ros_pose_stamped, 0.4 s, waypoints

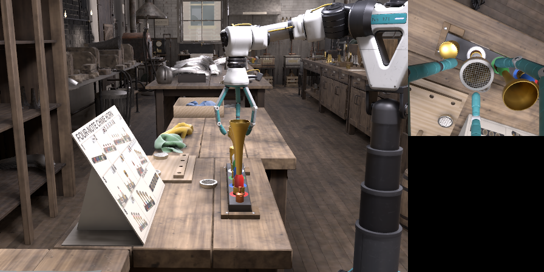R 465 -310 172, 0 0 -100, 83 56 0, 69, tips 0 -41 200, 36 21 200, -36 21 200. Base. Camera 1578 600 471, -71 -67 -22, -69 73 -1
pose: {position: {x: 0.4652, y: -0.3096, z: 0.1716}, orientation: {x: -0.469, y: -0.883, z: -0.002, w: 0.001}}
gripper: {position: 0.0695}
thumb: {thumb_x: 0.0000, thumb_y: -0.0412, thumb_z: 0.1996}
index: {index_x: 0.0356, index_y: 0.0207, index_z: 0.1995}
middle: {middle_x: -0.0355, middle_y: 0.0205, middle_z: 0.1997}
base: {forward: 0.0000, left: 0.0000, turn_left: 0.000}

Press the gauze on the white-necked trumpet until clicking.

pose: {position: {x: 0.4658, y: -0.3091, z: 0.1696}, orientation: {x: -0.469, y: -0.883, z: -0.002, w: 0.000}}
gripper: {position: 0.0582}
thumb: {thumb_x: 0.0000, thumb_y: -0.0347, thumb_z: 0.1998}
index: {index_x: 0.0294, index_y: 0.0169, index_z: 0.1997}
middle: {middle_x: -0.0293, middle_y: 0.0169, middle_z: 0.1997}
